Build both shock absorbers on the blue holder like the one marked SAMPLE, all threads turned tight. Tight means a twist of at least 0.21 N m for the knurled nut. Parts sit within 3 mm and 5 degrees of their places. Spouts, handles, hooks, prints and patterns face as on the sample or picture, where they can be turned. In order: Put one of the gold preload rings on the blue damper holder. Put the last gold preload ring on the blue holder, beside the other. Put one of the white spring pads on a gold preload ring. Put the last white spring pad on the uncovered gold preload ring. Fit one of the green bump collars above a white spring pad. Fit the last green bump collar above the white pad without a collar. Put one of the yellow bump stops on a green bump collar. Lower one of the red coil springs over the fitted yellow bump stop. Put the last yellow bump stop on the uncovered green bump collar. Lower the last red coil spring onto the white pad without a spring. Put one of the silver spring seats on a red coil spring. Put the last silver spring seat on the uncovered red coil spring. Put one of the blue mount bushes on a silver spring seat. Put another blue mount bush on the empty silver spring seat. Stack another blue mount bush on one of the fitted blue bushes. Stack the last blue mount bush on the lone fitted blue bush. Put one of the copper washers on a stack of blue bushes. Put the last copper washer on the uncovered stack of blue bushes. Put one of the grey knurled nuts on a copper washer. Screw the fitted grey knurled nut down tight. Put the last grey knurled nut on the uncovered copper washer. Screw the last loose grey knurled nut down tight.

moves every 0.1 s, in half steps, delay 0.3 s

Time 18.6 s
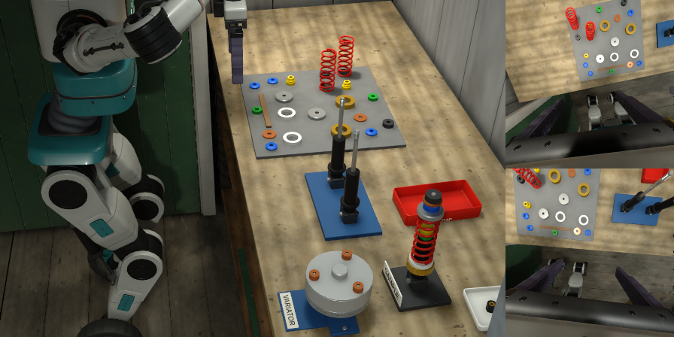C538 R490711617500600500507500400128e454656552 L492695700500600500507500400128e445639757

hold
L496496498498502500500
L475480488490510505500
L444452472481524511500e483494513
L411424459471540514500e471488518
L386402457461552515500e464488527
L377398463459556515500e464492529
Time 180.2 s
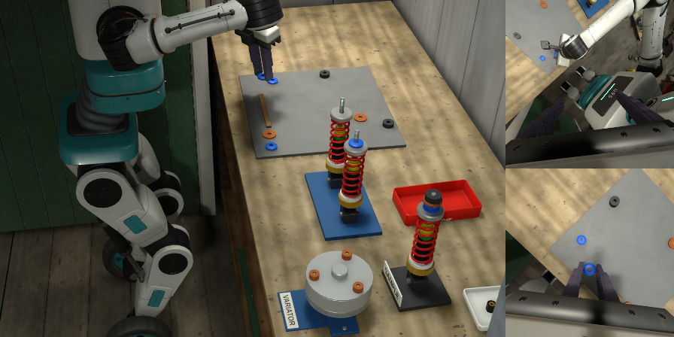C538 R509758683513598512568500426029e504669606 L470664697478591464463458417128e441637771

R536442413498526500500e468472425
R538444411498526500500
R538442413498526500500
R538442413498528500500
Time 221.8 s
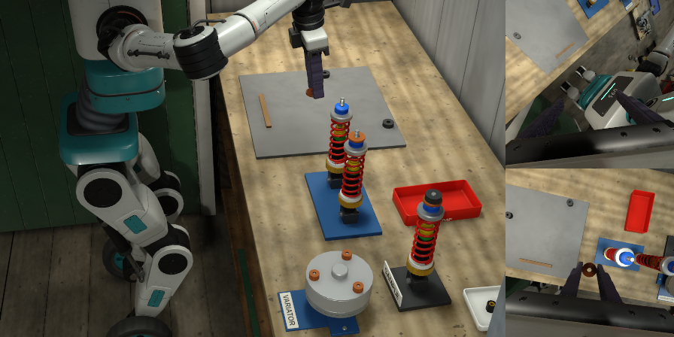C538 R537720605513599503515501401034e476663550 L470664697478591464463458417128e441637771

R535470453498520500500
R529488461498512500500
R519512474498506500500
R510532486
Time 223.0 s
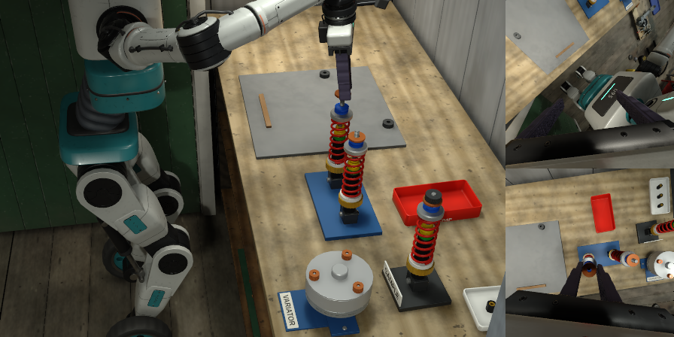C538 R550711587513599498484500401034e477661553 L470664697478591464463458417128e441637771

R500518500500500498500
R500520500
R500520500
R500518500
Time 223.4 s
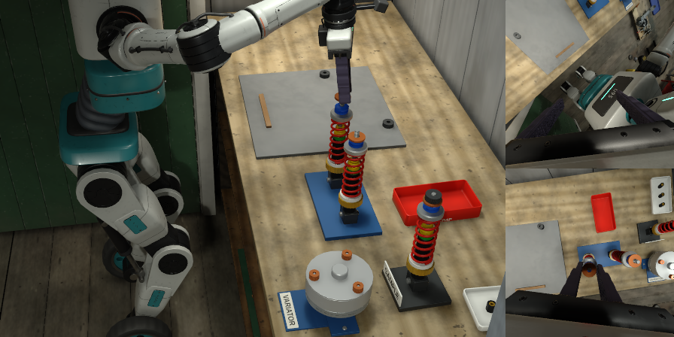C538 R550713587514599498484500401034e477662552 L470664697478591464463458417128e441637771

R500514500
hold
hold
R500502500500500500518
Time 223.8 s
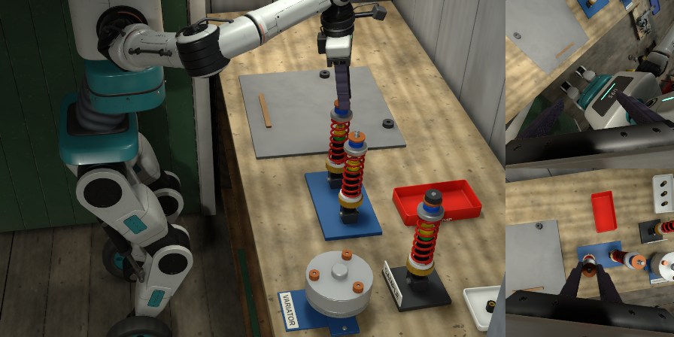C538 R550718587514599498484500401034e477664551 L470664697478591464463458417128e441637771

hold
hold
hold
hold
hold
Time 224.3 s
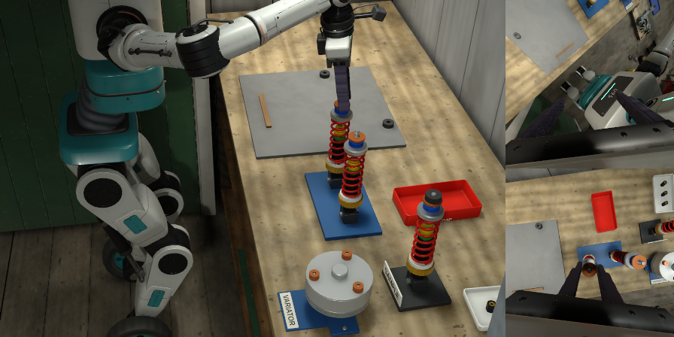C538 R550718587514599498484500401048e477664551 L470664697478591464463458417128e441637771

R488498502
R472494505
R450490513e474496481
R435492524500498500494
R449504547502492500500
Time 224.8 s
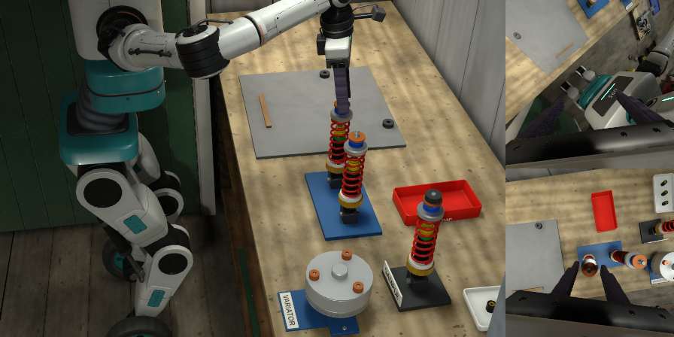C538 R549718587514599498484500401052e476664550 L470664697478591464463458417128e441637771

R474516569502488498500
R498528590502484498500
R512536602502480496500e541482541
R515538604502478496500
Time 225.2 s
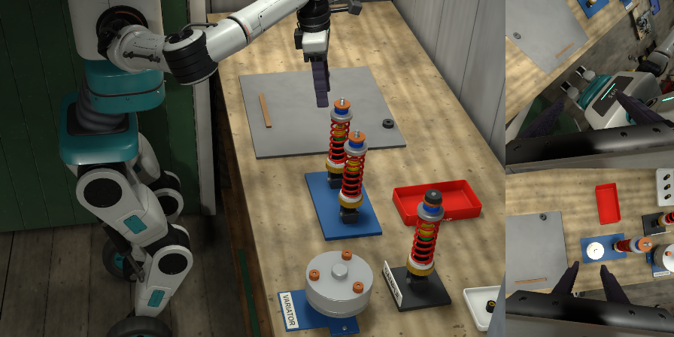C538 R538717593515599499487501401051e471664546 L470664697478591464463458417128e441637771

R516538602502478494500
R517538604502478494500
R517538604502480494500e546494563
R517536604504480494500e544498565
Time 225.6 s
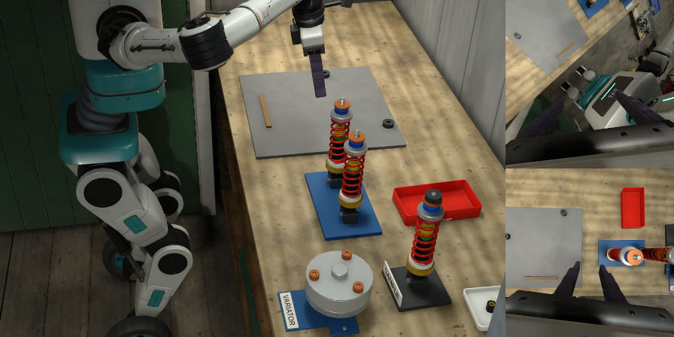C538 R539724613518598501501501400046e480661555 L470664697478591464463458417128e441637771

R518536602504478494500e542504567
R518538602502478494500e542508571
R517538604502478494500e540512575
R517536604502480494500e536516577
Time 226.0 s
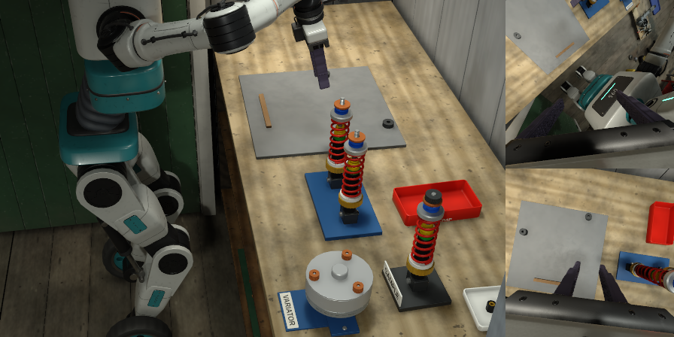C538 R543732636521598505516502401046e490660568 L470664697478591464463458417128e441637771

R517538604502480494500e530518579
R517538604504478494500
R518536602504478494500
R518536602502480494500
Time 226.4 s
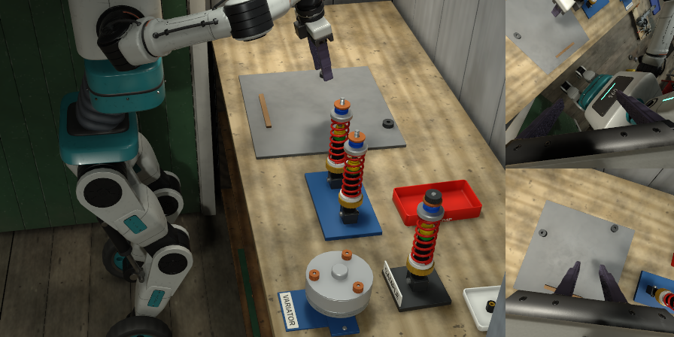C538 R546740659523597510532502405046e499663585 L470664697478591464463458417128e441637771

R515536604502480492500
R515536604502478492500
R518536602502478494500
R518536596502482494500
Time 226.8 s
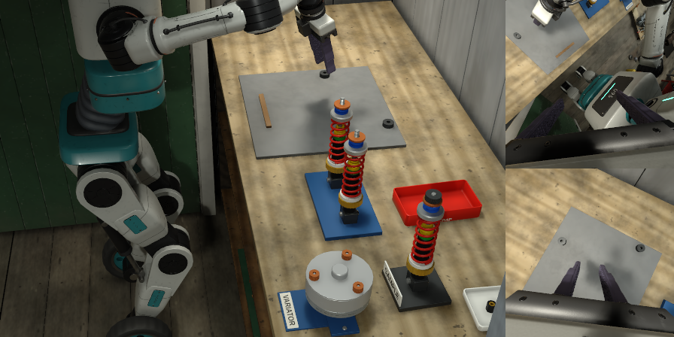C538 R550749681524596515547502412046e504669604 L470664697478591464463459417128e441637771

R516534584502484494500
R511536560502488494500
R507540536502492496500
R506534514
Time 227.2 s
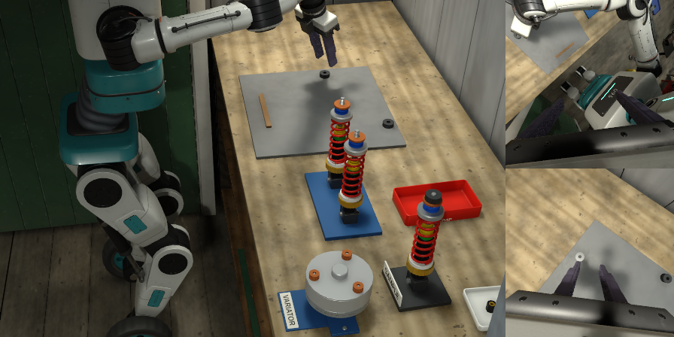C538 R553757704525595520560501420046e504679624 L470664697478591464463459417128e441637771

R504524502
R504510498
hold
hold
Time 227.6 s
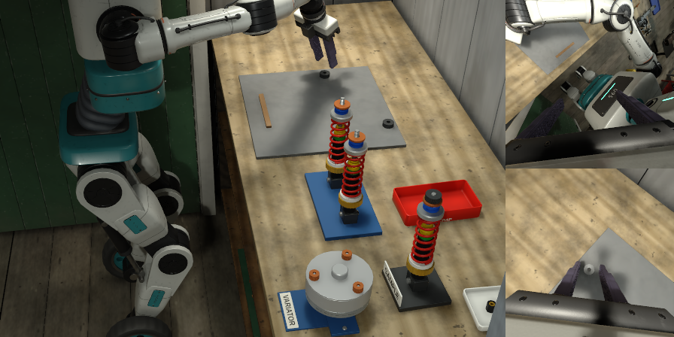C538 R554765713526594522565500424046e502686633 L470664697478591464463458417128e441637771

R500500500
R500502500
R500510500
R500518500
R500526500
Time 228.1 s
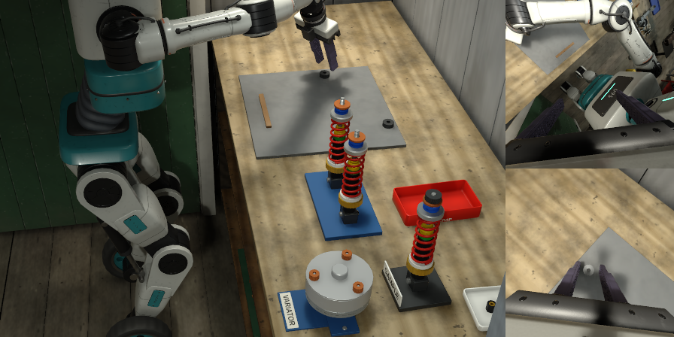C538 R554766713526594522565500424046e502687633 L470664697478591464463458417128e441637771

R500528500
R500522500
R500516500
hold
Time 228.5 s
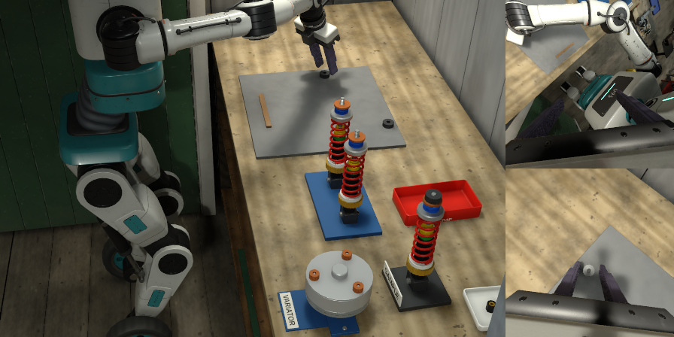C538 R554771713526594522565500424046e502689633 L470664697478591464463458417128e441637771

hold
R500500500500500500460
R500500500500500500460
R500500500500500500460
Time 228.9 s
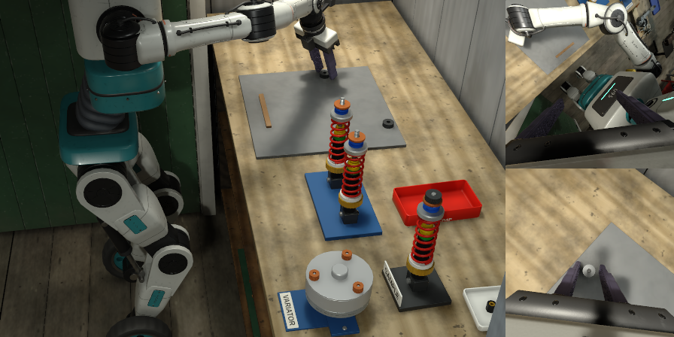C538 R554773713526594522565500424046e502691634 L470664697478591464463458417128e441637771

hold
R500500500500500500468
hold
hold
hold
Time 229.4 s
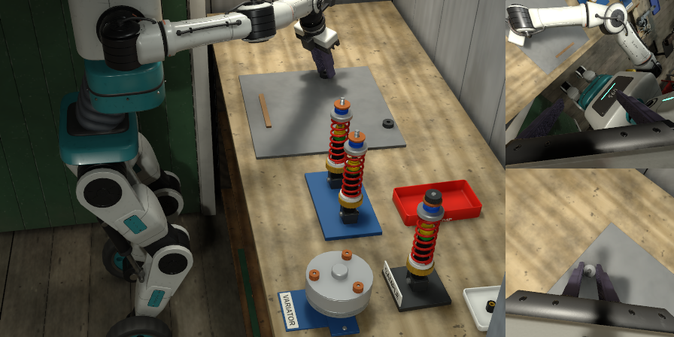C538 R554774713526594522565500424029e502691634 L470664697478591464463458417128e441637771

R500486500
R498472496
R501458478500504500500
R501452456500510500500e513454458
R502450432500516500500e512440434
R500452414500520502500
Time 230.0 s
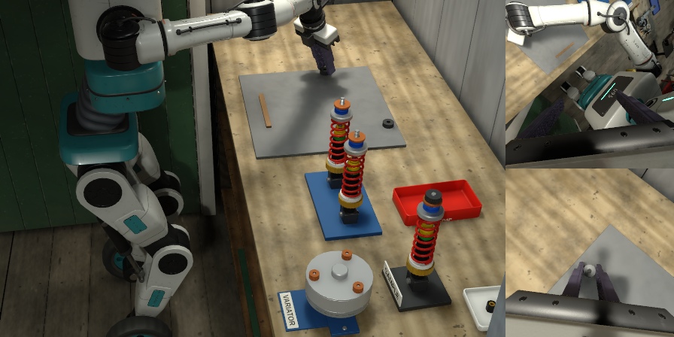C538 R554771713526594522565500424029e503689633 L470664697478591464463458417128e441637771

R500452404500522502500
R500452402498522502500
R502452400498522502500
R502452400500524502500
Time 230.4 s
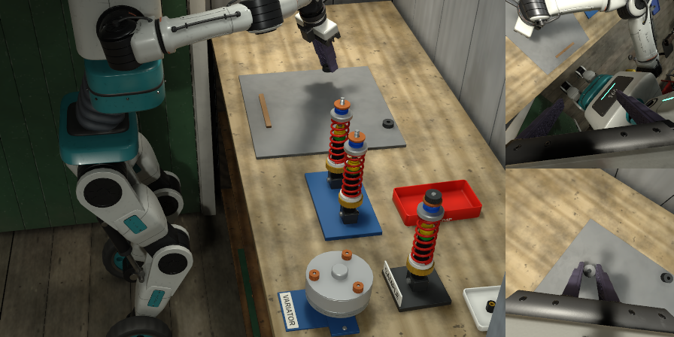C538 R555759697529594519554500416029e505678619 L470664697478591464463458417128e441637771

R500452402500524502500
R500452402498522502500
R500452402498522500500e474466429
R502452402498522500500e470468431
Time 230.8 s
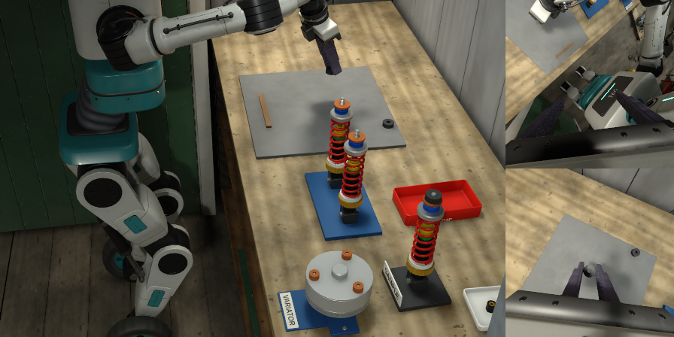C538 R555748675532594514539501408029e504669601 L470664697478591464463458417128e441637771

R500450402500524502500e468474433
R500452402500524502500
R500452402498522500500
R500452402498522500500
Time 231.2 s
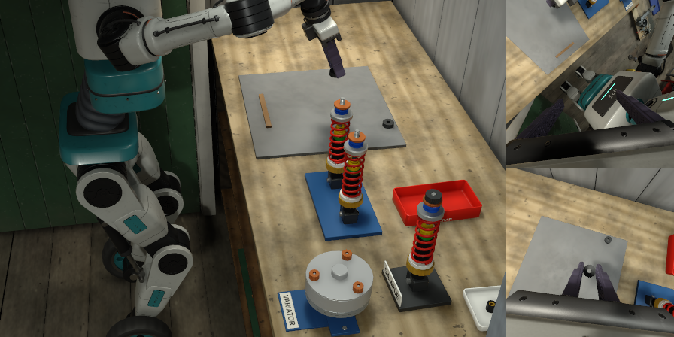C538 R555738654534594509524500403029e498662585 L470664697478591464463458417128e441637771

R500452402500522500500
R500452402500522502500
R500452404498522502500e461490457
R500450404498524500500e461490461
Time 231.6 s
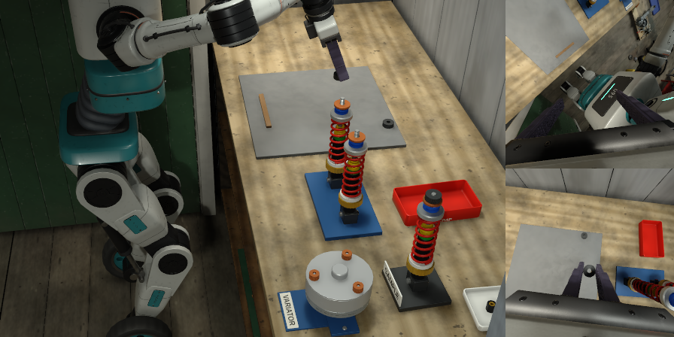C538 R555727633535594503507501400029e490659570 L470664697478591464463458417128e441637771

R500450402498524500500e463496461
R500452402500522500500e467500465
R500456402500522500500
R500458400498522500500
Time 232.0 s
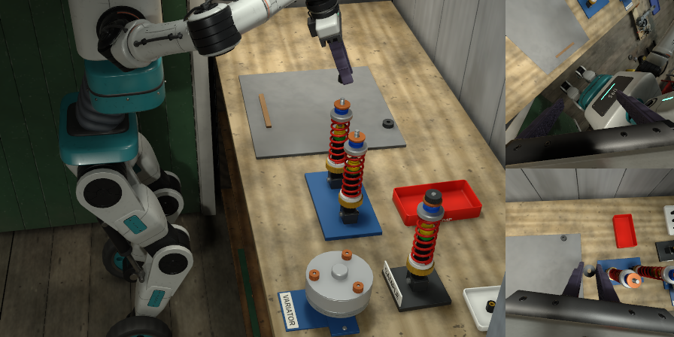C538 R555716612534594497489501401029e482657560 L470664697478591464463458417128e441637771

R500464398498518500500
R501472396498516500500
R501482394498514500500
R501490396498510500500e473512475
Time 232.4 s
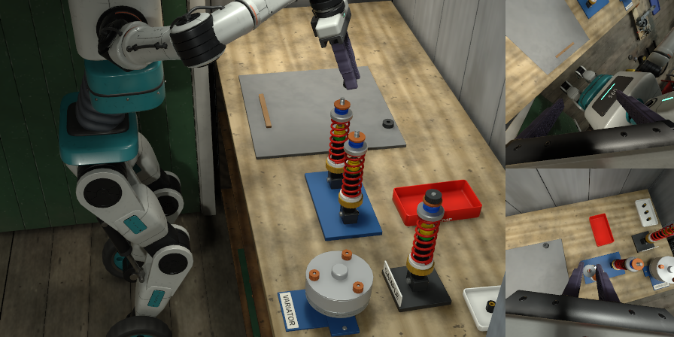C538 R555707590533594492474501403029e475658552 L470664697478591464463458417128e441637771

R500494404500508500500
R500500418500506500500
R499516440498504500500
R501530464498504500500
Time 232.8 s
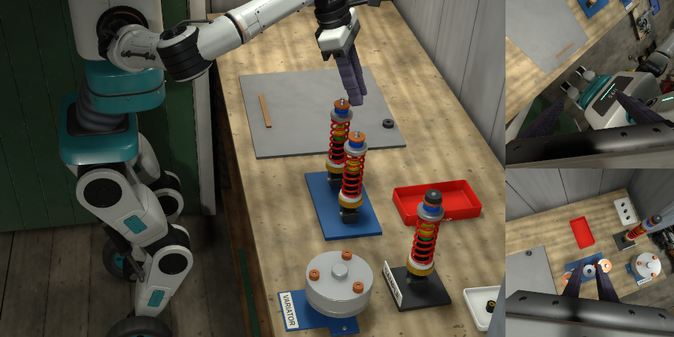C538 R555704570532594489466500406029e469662546 L470664697478591464463458417128e441637771

R500528484
R500520496
hold
R500504502
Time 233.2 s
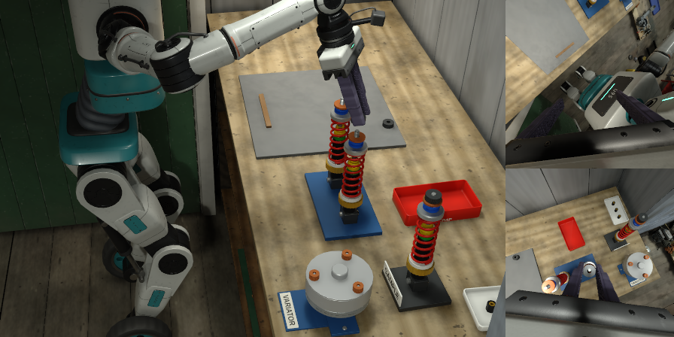C538 R555708556532594488462500407029e466666542 L470664697478591464463458417128e441637771

hold
hold
R500506500
R500514500
R500518500
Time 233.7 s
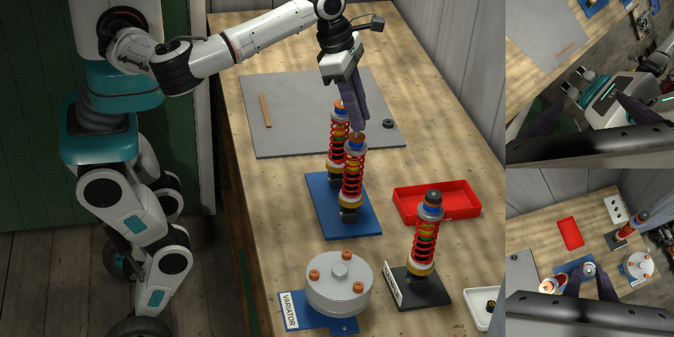C538 R555710556532594487462500407029e465667541 L470664697478591464463458417128e441637771

R500516500
R500514500
R500514500
hold
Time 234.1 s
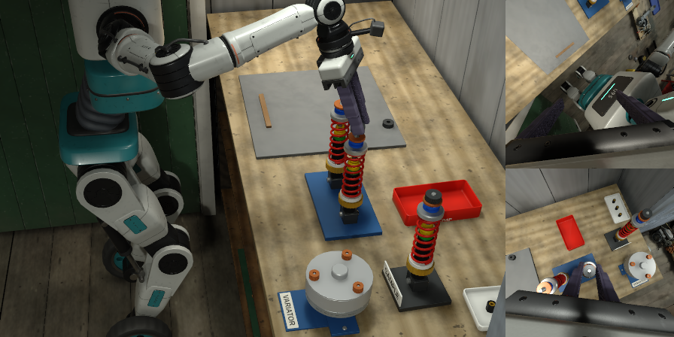C538 R555712556532594487462500407029e465668541 L470664697478591464463458417128e441637771

hold
hold
R502504500500500500513
hold
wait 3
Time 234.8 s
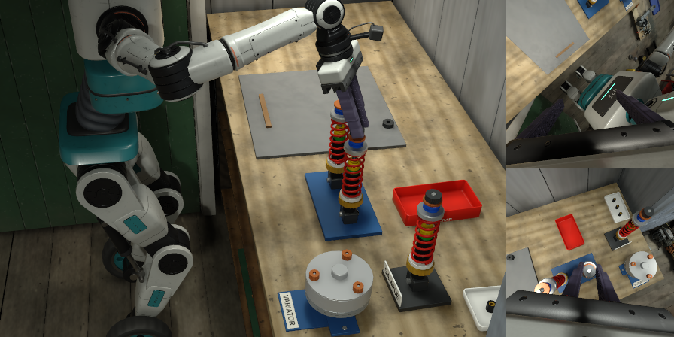C538 R555714556532594487462500407029e465669540 L470664697478591464463458417128e441637771

hold
R498498500502500502500
R498500502502500506500
R498502502504500512500
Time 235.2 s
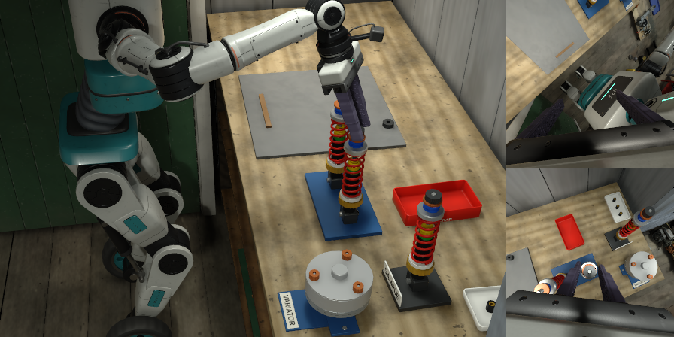C538 R555715556532594487462500407042e465670541 L470664697478591464463458417128e441637771

R496502502508500520500
R496502500511500526500
R494502502511500528500
R494502502509500524500
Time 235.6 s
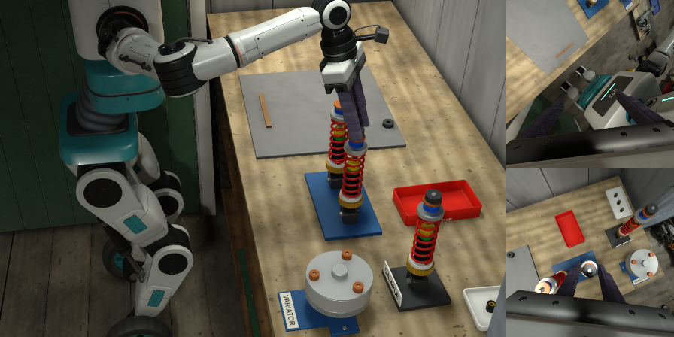C538 R555715556525596490462500407042e467668542 L470664697478591464463458417128e441637771

R496500502508500520500
R498500502506500514500
R498500502504500508500
R498500500502500504500
